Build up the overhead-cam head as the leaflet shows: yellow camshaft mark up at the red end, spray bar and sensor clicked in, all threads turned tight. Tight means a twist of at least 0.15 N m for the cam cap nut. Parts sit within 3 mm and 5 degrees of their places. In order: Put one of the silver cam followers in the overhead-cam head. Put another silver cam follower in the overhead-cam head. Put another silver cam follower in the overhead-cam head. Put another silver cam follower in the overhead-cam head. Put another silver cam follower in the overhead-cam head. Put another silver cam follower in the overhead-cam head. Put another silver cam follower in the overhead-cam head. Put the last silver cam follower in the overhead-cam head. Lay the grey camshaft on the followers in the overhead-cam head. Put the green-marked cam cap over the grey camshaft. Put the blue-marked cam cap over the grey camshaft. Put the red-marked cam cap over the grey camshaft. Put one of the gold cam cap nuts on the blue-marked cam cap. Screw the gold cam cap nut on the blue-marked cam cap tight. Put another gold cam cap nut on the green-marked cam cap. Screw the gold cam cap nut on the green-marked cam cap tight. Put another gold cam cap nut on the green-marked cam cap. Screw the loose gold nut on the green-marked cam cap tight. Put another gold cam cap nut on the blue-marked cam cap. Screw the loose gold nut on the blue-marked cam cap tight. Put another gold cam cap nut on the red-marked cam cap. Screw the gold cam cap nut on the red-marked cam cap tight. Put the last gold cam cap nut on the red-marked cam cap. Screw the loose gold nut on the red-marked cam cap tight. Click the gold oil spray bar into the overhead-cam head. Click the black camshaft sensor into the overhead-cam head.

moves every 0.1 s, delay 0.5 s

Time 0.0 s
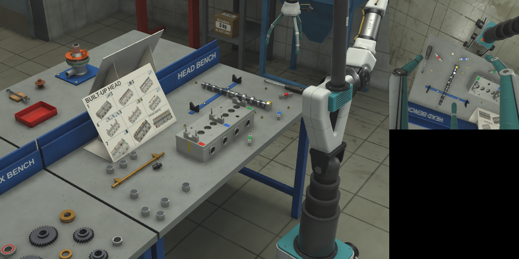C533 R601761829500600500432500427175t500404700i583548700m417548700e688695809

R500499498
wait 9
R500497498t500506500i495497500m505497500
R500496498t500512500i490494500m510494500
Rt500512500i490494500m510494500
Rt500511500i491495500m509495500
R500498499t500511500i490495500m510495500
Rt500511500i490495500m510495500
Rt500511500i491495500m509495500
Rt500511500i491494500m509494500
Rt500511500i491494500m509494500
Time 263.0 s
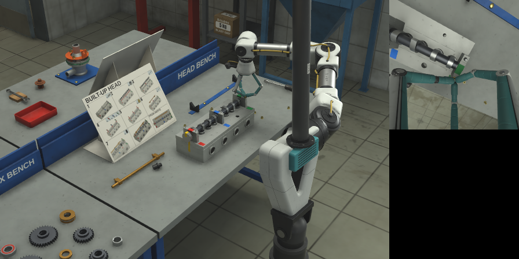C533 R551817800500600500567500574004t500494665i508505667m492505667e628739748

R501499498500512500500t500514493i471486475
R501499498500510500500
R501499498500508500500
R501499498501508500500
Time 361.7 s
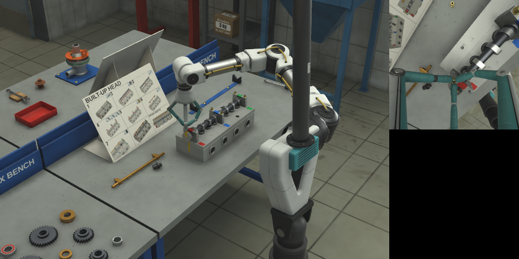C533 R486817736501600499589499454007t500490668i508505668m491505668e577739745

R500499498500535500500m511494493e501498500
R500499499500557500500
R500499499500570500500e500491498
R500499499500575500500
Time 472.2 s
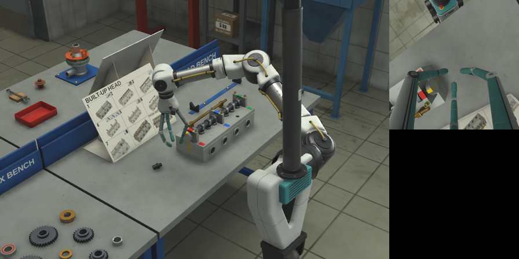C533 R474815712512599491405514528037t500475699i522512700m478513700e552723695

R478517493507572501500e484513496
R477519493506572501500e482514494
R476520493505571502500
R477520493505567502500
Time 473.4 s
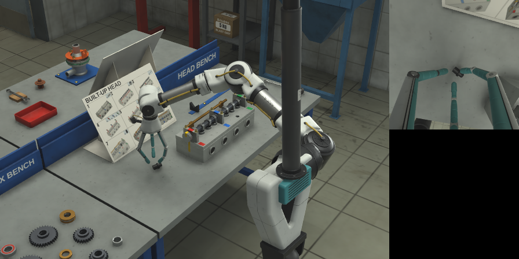C533 R452833707501600500583500555037t500475699i522512700m478513700e537730688

R500502498501500500500
R500508499
R500514499
R499517499e493512499
R499517499e493511498
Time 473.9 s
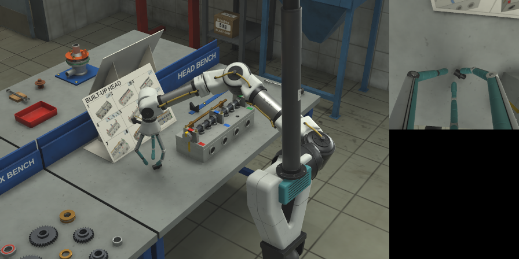C533 R451835707500600500589500546037t500475699i522512700m478513700e537731688

R500514498
R500509498
R501505498
hold
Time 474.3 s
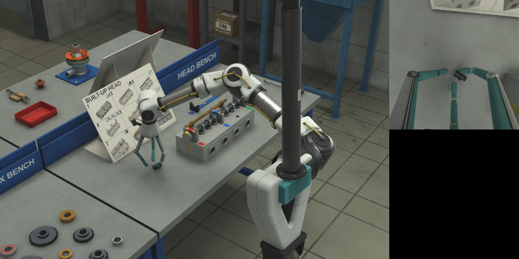C533 R451837707500600500589500546037t500475699i522512700m478513700e536732688

hold
Rt500504500i495497500m505497500
hold
Rt500504500i495497500m505497500
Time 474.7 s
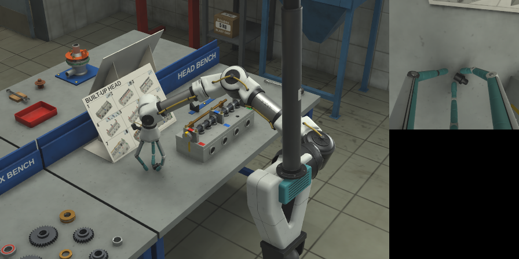C533 R451843707500600500589500546037t500475699i522512700m478513700e535734687

Rt500504501i496498500m505497500
Rt500504500
Rt500501500i497498499m503499499
Rt500501499i495498498m504498498
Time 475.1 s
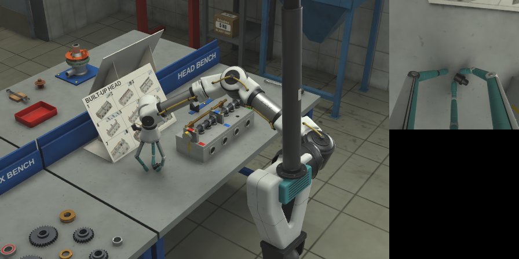C533 R451843707500600500589500546032t500478699i519511700m480511700e535734687

Rt500501500i498499499m502500499
Ri498500500
Ri498500500m503500500
Ri497500500
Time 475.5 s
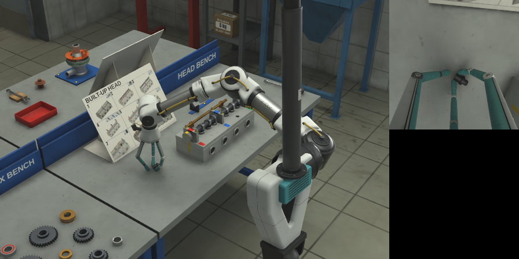C533 R451843707500600500589500546023t500483700i516509700m484508700e535734687

hold
Ri496500499m504500499
hold
Ri495500499
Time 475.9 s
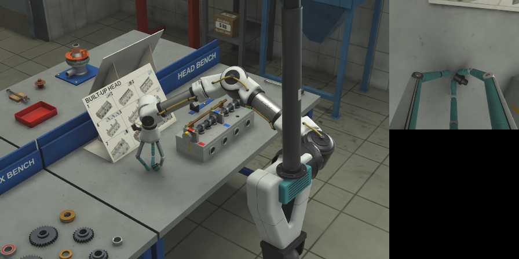C533 R451843707500600500589500546022t500484699i516508700m484508699e535734687

Rm504500499
R500497499m505500499
R501490499500498499500
R502480499500496499500i495499498m505499499
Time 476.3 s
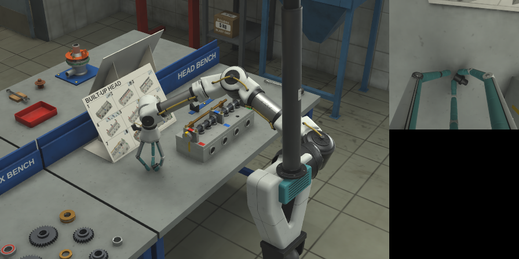C533 R451843707500600500589500546021t500484699i515508700m485508700e535734687

R507467499500492500500i494499498
R515458498501488500500m506499499
R531452497501483500500e536466511
R548453495500478500500e549461515
R564459494500473500500i494499498m507498498e568471526
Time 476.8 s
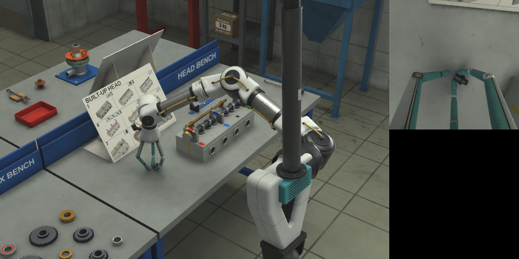C533 R451843707500600500588500547022t500484699i515509700m485509700e535734687

R575467495499470500500e580481530
R581477497499467499500e586496532
R584484501499465499500i493499499e590509531
R584489506500464499500
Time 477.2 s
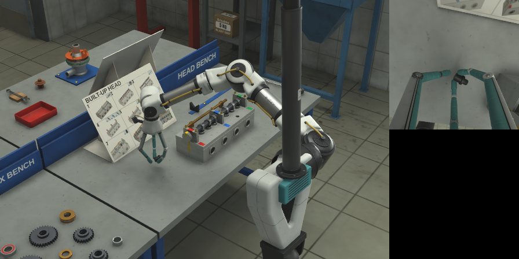C533 R455831707500600501582500557021t500484699i515508700m485509700e541727689

R584491512500464499500m508499498
R582492519500463499500i493499498e587528514
R580492526500463499500e584534509
R576493535500462499500m508499497e578534503
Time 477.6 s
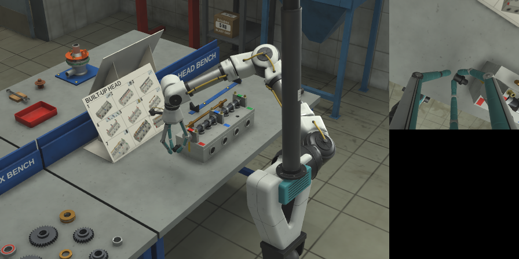C533 R477820707499600501561500580021t500484699i515508699m485508700e565717698

R572492543500462499500
R567493550500463499500i492499497
R562494557500463499500
R557495562500464499500m508499498e534520494
